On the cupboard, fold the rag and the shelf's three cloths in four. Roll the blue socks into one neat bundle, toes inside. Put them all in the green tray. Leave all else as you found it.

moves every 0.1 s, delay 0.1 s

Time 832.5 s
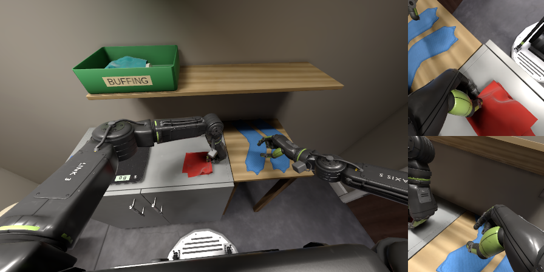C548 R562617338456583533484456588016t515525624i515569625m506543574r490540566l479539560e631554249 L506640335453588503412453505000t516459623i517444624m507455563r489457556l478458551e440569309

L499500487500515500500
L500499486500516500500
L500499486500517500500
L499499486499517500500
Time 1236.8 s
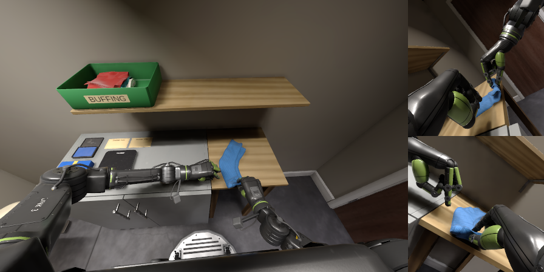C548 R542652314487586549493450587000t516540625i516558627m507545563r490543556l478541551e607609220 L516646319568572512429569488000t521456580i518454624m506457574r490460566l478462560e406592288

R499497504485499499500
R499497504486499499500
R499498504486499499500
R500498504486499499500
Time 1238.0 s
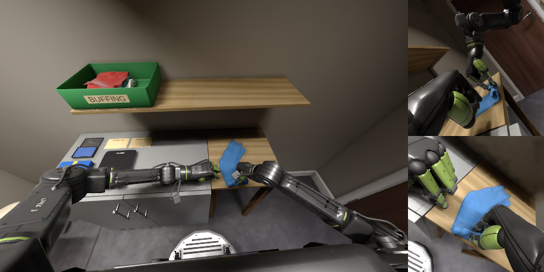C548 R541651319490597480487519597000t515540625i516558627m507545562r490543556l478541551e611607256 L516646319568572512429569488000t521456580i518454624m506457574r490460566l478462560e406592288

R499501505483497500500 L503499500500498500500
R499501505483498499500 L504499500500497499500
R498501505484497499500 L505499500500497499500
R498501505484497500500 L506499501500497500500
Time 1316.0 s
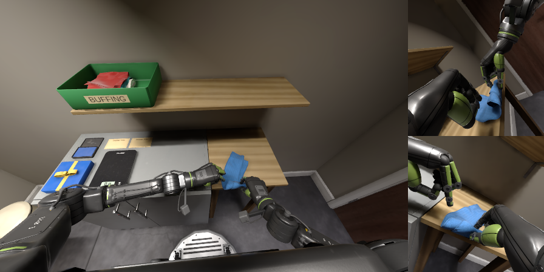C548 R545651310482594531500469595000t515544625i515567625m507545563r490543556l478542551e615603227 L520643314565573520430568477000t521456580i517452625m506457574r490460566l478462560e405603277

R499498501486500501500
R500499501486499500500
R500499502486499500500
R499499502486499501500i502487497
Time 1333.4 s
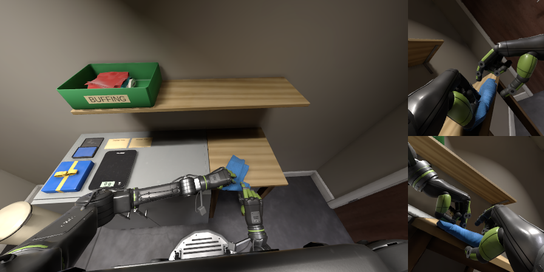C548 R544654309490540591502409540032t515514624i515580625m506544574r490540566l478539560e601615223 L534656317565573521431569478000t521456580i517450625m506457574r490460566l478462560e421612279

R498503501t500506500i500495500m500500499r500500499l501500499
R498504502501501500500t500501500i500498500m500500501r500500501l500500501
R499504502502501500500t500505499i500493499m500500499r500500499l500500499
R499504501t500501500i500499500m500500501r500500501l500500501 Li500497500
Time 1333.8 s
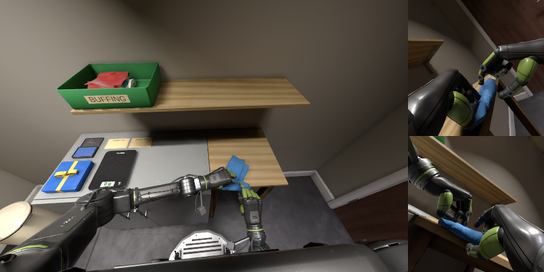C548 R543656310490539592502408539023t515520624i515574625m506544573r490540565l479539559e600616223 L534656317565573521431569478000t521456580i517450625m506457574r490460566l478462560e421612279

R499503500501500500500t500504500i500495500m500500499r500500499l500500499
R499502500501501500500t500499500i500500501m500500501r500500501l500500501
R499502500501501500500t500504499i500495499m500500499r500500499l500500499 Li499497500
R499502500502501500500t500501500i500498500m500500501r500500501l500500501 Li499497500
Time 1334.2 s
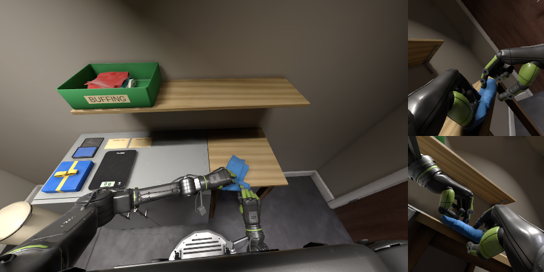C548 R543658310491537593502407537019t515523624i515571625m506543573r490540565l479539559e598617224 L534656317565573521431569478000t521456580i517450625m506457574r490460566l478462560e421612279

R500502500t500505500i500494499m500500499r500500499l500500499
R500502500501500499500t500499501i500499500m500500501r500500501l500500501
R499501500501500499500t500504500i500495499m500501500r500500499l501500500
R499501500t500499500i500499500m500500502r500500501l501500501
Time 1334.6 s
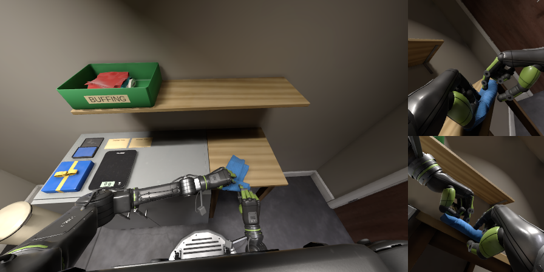C548 R543659310492535593502406535015t515526624i515569625m506543573r490540565l478539559e597618225 L534656317565573521431569478000t521456580i517450625m506457574r490460566l478462560e421612279

R499501500500501500500t500504499i500494499m500501500r500500499l500500499
Rt500501500i500499500m500500501r500500501l500500501
R500500500500500500500t500505499i501495499m500500499r500500499l500500499
Rt501508499i502490498m500500497r500500497l501500497
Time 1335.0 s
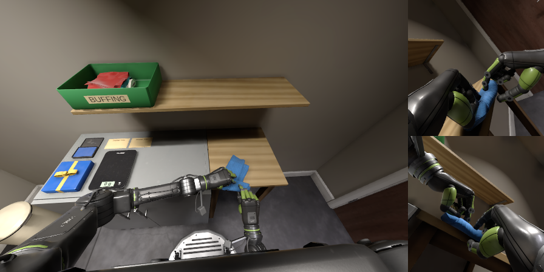C548 R543659311493534594502406534013t515528624i515568625m506544573r490540565l479539559e596619225 L534656317565573521431569478000t521456580i517450625m506457574r490460566l478462560e421612279

Rt500498501i500497500m500500501r500500501l500500501
Rt500499501i500497500m500500501r500500501l500500501
R499499500t500504499i501492498m500500499r500501499l500501500 Li499496500
R499497500t501510497i502487497m500500497r500500497l501500497
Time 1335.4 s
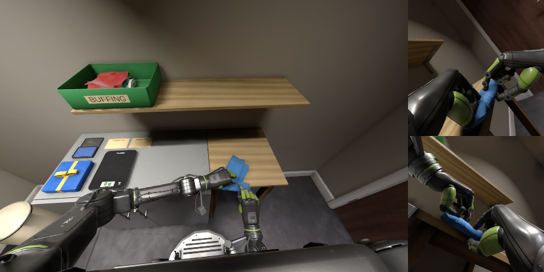C548 R543659311493534594502406534010t516531624i515568625m506543573r490540565l479539559e596619225 L534656317565573521431569478000t521456580i517450625m506457574r490460566l478462560e421612279

R499497500m500500497r500500497l501500497
R499498500t499499502i499503501m500500503r500500503l500500502
Rt499498502
Rt499500501l500500503
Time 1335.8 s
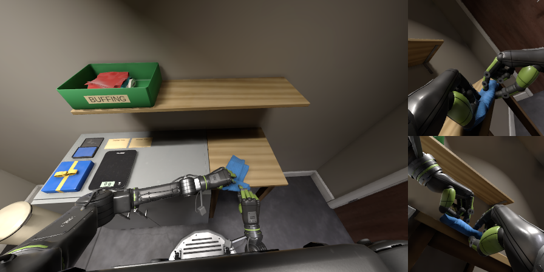C548 R543658311493534594502406534003t516536622i516564625m507543570r491540562l479539556e596619225 L534656317565573521431569478000t521456580i517450625m506457574r490460566l478462560e421612279

Rt500504500
R500499500t500505500
hold
Rt500505500
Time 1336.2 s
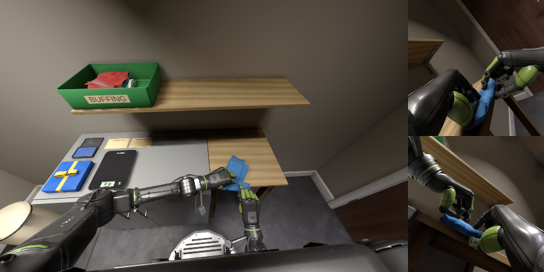C548 R543658311492534594502406534004t515536625i515568626m507543574r490540566l479539560e596619225 L534656317565573521431569478000t521456580i517450625m506457574r490460566l478462560e421612279

Rt500505500
Rt500505500
Rt500507499
R499499501
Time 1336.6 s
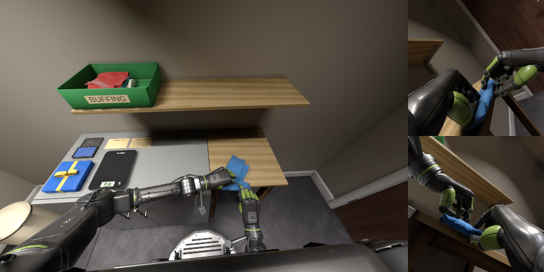C548 R543658311492534594502406534001t515540625i515569626m507543574r490540566l479539560e596619225 L534656317565573521431569478000t521456580i517450625m506457574r490460566l478462560e421612279

hold
Rt500505499
hold
Rt501503499i501493499
Rt501507497i501489498m500500498r500500498l500500498
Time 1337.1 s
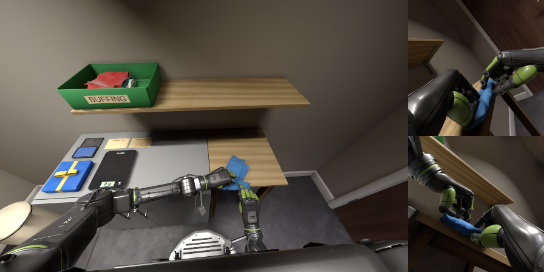C548 R543658311493534594502406534000t515544625i515570626m507543574r490540566l479539560e596619225 L534656317565573521431569478000t521456580i517449625m506457574r490460566l478462560e421612279

Rt501511495i502485496m500500497r500500497
Rm500500497l501500497 Li500497500
Rm500500497r500500497
Rt501511496m500500497r500500497l501501497
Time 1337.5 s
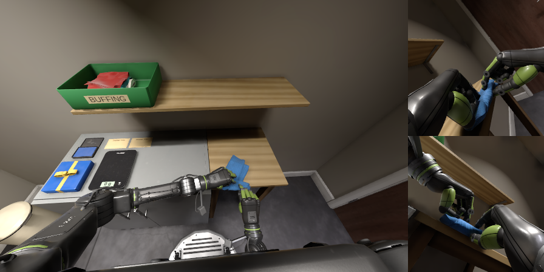C548 R543658311493534594502406534000t515543624i515567625m507544571r491540563l479539557e596619225 L534656317565573521431569478000t521456580i517449625m506457574r490460566l478462560e421612279

Rm500500497
Rm500500497r499500497l500500498 Li499498500
Rm500500497l500500498
Rm500500497r500501497l500500498
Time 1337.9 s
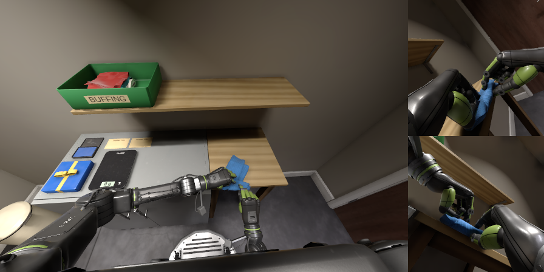C548 R543658311493534594502406534000t515543624i515566625m507544567r490540560l479540554e596619225 L534656317565573521431569478000t521456580i517450625m506457574r490460566l478462560e421612279

Rm500500497l500501498
Rm500501498r500501498 L499499499
R500498499499500500500m500501498r499501498l500501499 L498496499
R501496499496499500500l500501499 L497492499
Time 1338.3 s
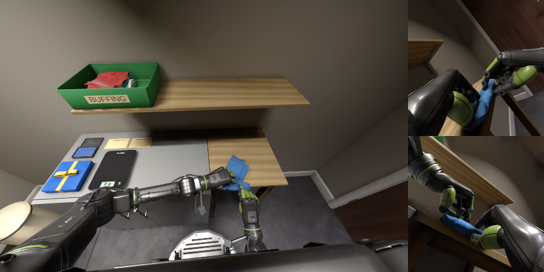C548 R543658311492534594502406535000t515543624i515566625m507544563r490541557l479541552e596619225 L534655317565573521431569478000t521456580i517450625m506457574r490460566l478462560e420612279

R501494498494499501500r500501499 L496488499500499500500
R502493498493499501500r500502499 L495486499
R502493498493498501500 L495487498501500500500i500499500
R502493498492498501500 L494488499
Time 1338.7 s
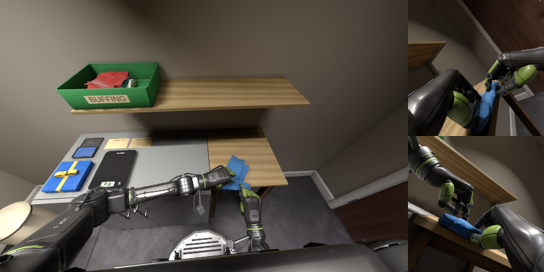C548 R544656310490543590503410543000t515543624i515566625m507545563r490543556l478542551e600616223 L532650317565573521431568477000t521456580i517452625m506457574r490460566l478462560e418611278

R501492499491498501500 L493490499
R501493499491498501500 L492491499i500498501
R502494500491498502500 L491491498i500498501
R502495500490498502500 L490492498
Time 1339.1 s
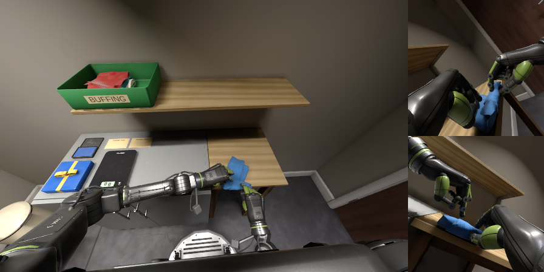C548 R544654310487553584503416554000t515543624i515566625m507545563r490543556l478542551e606611222 L530647316565573522431568478000t521456580i518453624m506457574r490460566l478462560e414609278

R501495501490498501500 L489492498i499500500
R501494501489498501500 L489493498
R502494501488498501500 L489494498
R502495501488498501500 L491494498
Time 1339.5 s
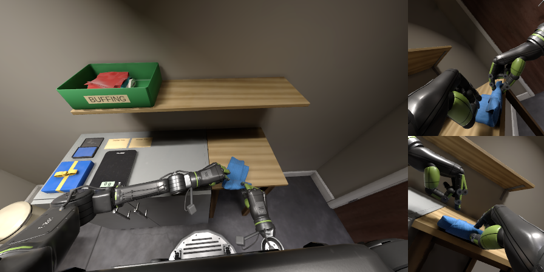C548 R545652310483567572503427569000t515543624i515566625m507545563r490543556l478542551e610606222 L525643316565573522431568478000t521456580i517452625m506457574r490460566l478462560e409607277

R502495502487499501500 L492495498
R502495502487499502500 L493496499
R501494502487498502500 L495497499
R501495502486498502500
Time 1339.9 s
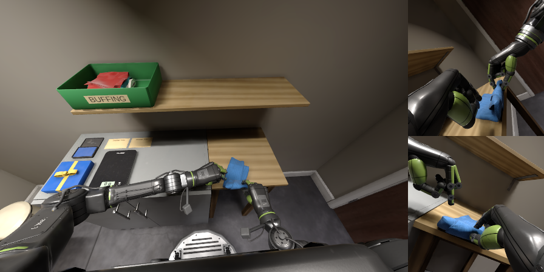C548 R546651310479580557503442582000t515543624i515565625m507545562r490543556l478542551e615601224 L522642315565573522431568478000t521456580i517452625m506457574r490460566l478462560e406605277

R502495502485498501500
R502496502485498501500
R501497502486498501500
R501497502486498501500
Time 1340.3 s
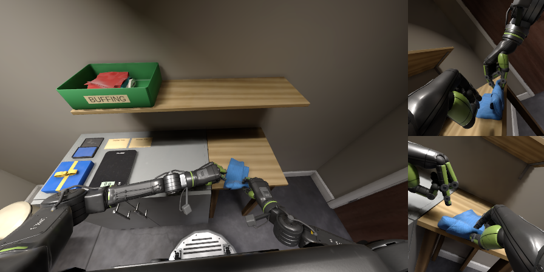C548 R547650311476590537502462592000t515543624i515565625m507545562r490543556l478542551e621596232 L522642315565573522431568478000t521456580i517452625m506457574r490460566l478462560e405604277

R502497502485498501500 L500499499
R502498501485498501500
R501498501486498501500 L500499500
R501498502486498501500 L501499500
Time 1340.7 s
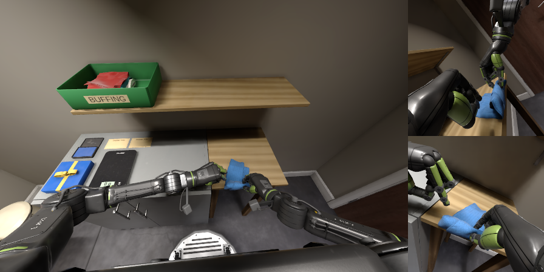C548 R548650311474595516499483599000t515543624i515565625m507545562r490543556l478542551e625590241 L522642315565573522431568478000t521456580i517452625m506457574r490460566l478462560e406604277

R501499503486498501500
R501500503485498501500 L500499499
R502500503484498500500 L500499499
R502500504484498500500 L501499499
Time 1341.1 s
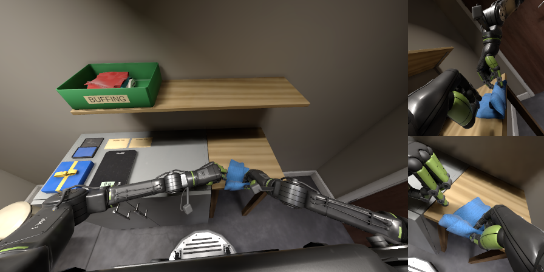C548 R548650312472596494496505600000t515543624i515565625m507545562r490543556l478542551e627586250 L523642315565573522431568478000t521456580i517452625m506457574r490460566l478462560e406605277

R501500504483498500500 L502499499
R500501504483498500500 L504499499
R500501505483498501500 L505499498
R501501505483498501500 L506499498
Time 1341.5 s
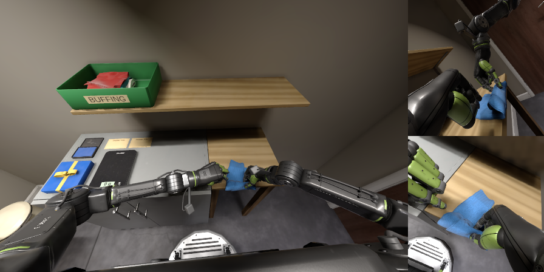C548 R549650313472591469493530595000t515543624i515564625m507545562r490543556l478542551e625586258 L524642315565573522430568478000t521456580i517452625m506457574r490460566l478462560e407605277

R501501505483498500500 L507499499
R500501505483498500500 L507500499
R500502504484498500500 L507500499
R500502504485498500500 L508500499
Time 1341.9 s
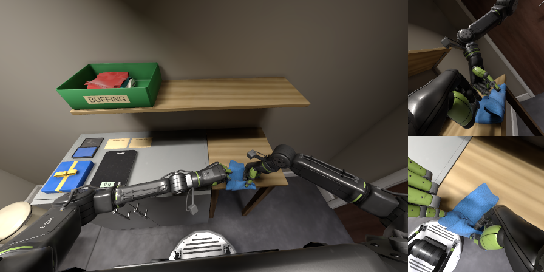C548 R549651314472581448490551585000t515543624i515564625m507545562r490543556l478542551e621590266 L527642315565573522431568478000t521456580i517452625m506457574r490460566l478462560e410607277

R500502504486498500500 L509500499
R501501503487498500500 L508500499
R501501503489499499500 L507499498500500500500
R500501502491499499500 L506500499
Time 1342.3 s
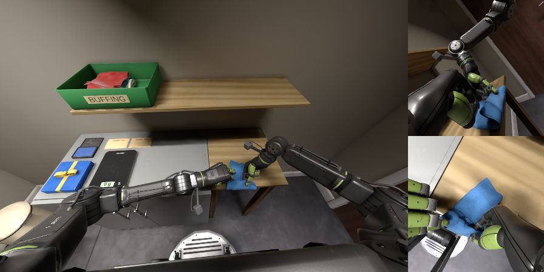C548 R550651316474567431487569572000t515543624i515564624m507545562r490543556l478542551e615593273 L531642315565573521431568478000t521456580i517452625m506457574r490460566l478462560e413609277

R499501501492499500500 L505500499
R500501501494499500500 L504499499
R500500501496500500500 L502499499
hold
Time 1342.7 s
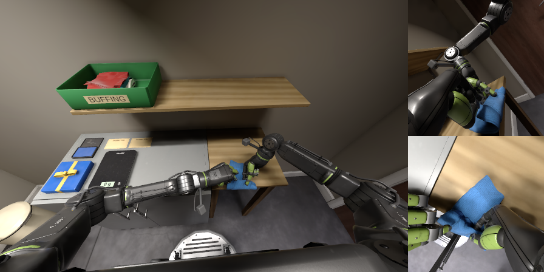C548 R550652316475557422486578562000t515543624i516563624m507545562r490543556l478542551e611595277 L534643315565573521430568478000t521456580i517452625m506457574r490460566l478462560e416610278

hold
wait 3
R499499498 L500499499
hold
hold
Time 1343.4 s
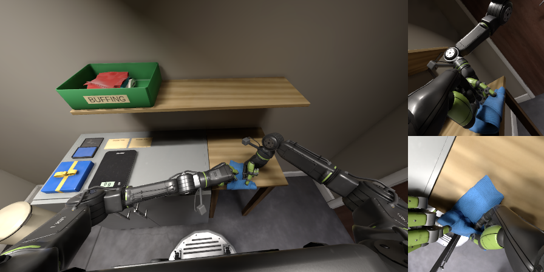C548 R550651317474557422486578561000t515543624i516563624m507545562r490543556l478542551e611596277 L534643315565573521430568478000t521456580i517452625m506457574r490460566l478462560e416610278

hold
L501500499
L504500499
L507501499
L508502499
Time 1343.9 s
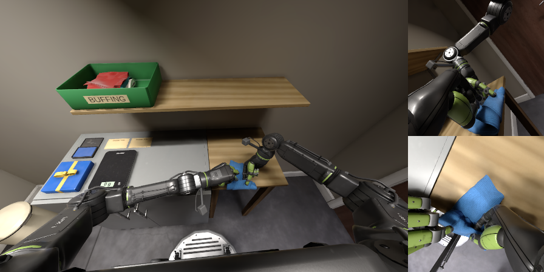C548 R550651316474557422486578561000t515543624i516563624m507545562r490543556l478542551e611596277 L535643315565573521430568478000t521456580i517452625m506457574r490460566l478462560e417610278

L506503499
L505503500
L503504500500501500500
R499500499 L500505500
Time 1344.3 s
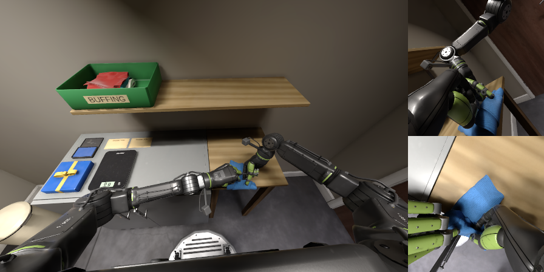C548 R550651316474557422486578561000t515543624i516563624m507545562r490543556l478542551e611596277 L538645315565573521430568478000t521456580i517452625m506457574r490460566l478462560e420612278

L499505500
R499500499 L499506500
R499500499 L499506500
L499506501
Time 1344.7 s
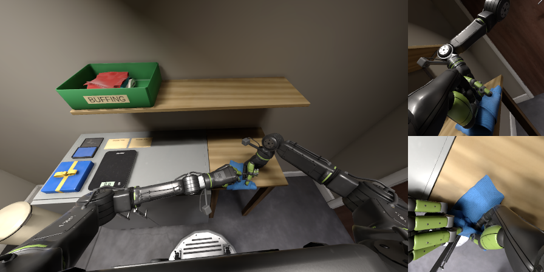C548 R550652316474557422486578561000t515543624i516563624m507545562r490543556l478542551e611596277 L539648315565573521430568478000t521456580i517452625m506457574r490460566l478462560e421612279

R500500499 L499506501
R500501500 L499505501
L499504500
L500502499
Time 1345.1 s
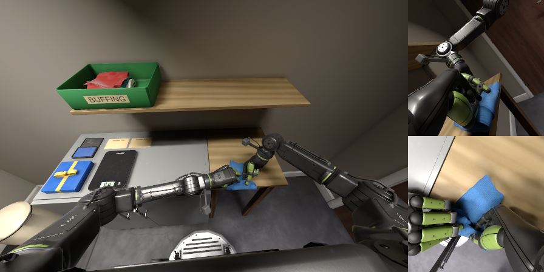C548 R550652317474557422486578561000t515543624i516563624m507545562r490543556l478542551e610596277 L539651316565573521430568478000t521456580i517452625m506457574r490460566l478462560e422612279

R499499499 L500500499
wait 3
L499500499
hold
L499501499
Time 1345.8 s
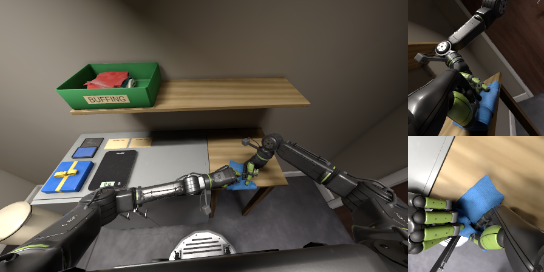C548 R550652317474557422486578561000t515543624i516563624m507545562r490543556l478542551e610596277 L539651316565573521430568478000t521456580i517452625m506457574r490460566l478462560e423612279

hold
hold
L499500499i500501500
L499501499
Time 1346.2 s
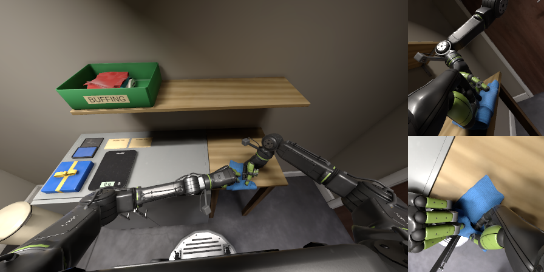C548 R550652317474557422486578561000t515543624i516563624m507545562r490543556l478542551e610596277 L539652316565573521430568478000t521456580i517452625m506457574r490460566l478462560e423612279

hold
L500501499
hold
L499501499
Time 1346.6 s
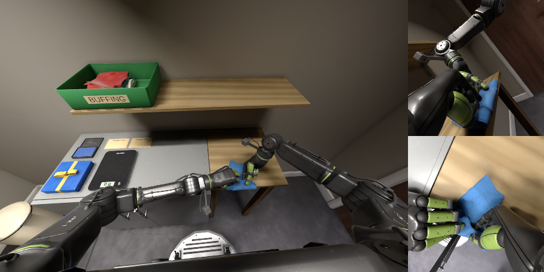C548 R550652317474557422486578561000t515543624i515563624m507545562r490543556l478542551e610596277 L539653316565573521430568478000t521456580i517452624m506457574r490460566l478462560e423612279

hold
hold
L499500499
L500501499
L500501499
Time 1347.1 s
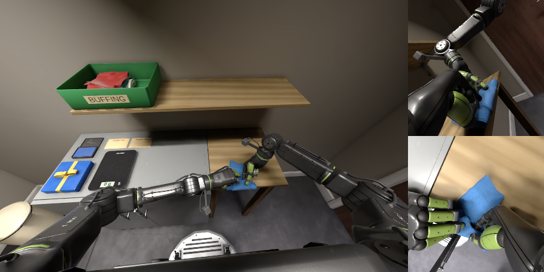C548 R550652317474557422486578561000t515543624i515563624m507545562r490543556l478542551e610596277 L539653316565573521430568478000t521456580i517452624m506457574r490460566l478462560e423612279

L500501499
L499501499
Li501500500
L499501499i501500500
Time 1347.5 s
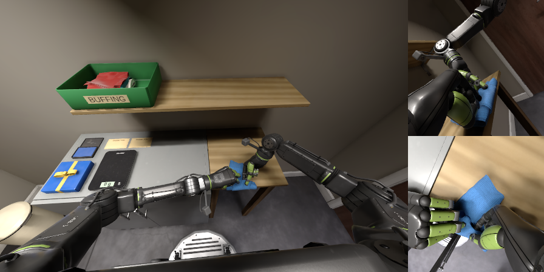C548 R550652317475557422486578561000t515543624i515563624m507545562r490543556l478542551e610596277 L539654316565573521430568478000t521456580i517452625m506457574r490460566l478462560e423613278

Li500501500
L500501499
L500501499
L499499499
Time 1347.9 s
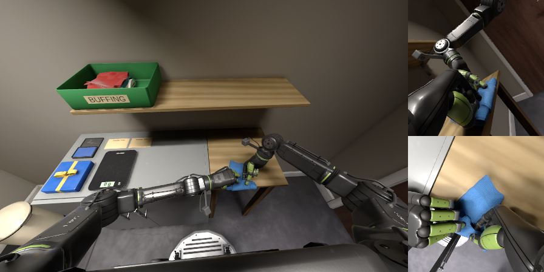C548 R550652317475557422486578561000t515543624i515563624m507545562r490543556l478542551e610596277 L539654316565573521430568478000t521456580i517452625m506457574r490460566l478462560e423613278

hold
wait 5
L500500499
L500501499500499500500
R499498499 L500502500
